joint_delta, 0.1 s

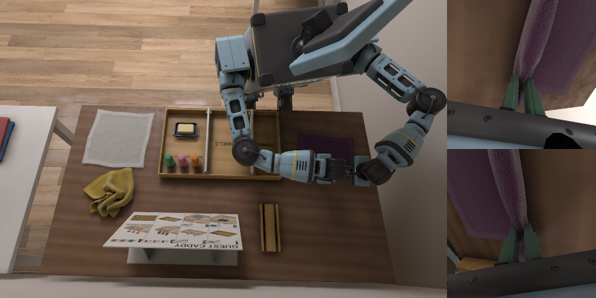R joints 108 6 -78 79 96 -100 -4, 458 37 53, -33 7 -94, 92 -19 -34, 10. L joints 127 31 -105 88 110 -93 -46, 493 176 55, -34 7 -94, -92 19 34, 11. Torso joints 368. Base. Camera 764 -419 1157, -38 8 -92, 18 98 1

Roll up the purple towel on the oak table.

R522506475534454521516495 L507519504541451550522495 T503 B500500500
